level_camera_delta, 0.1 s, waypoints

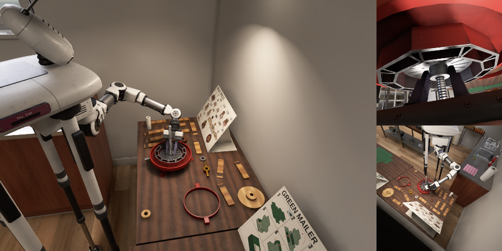R -86 877 1003, -11 76 -63, 99 0 -17, 35. Base. Camera 1730, 1 57 82, 100 -2 0

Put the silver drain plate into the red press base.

R500501500500501500511
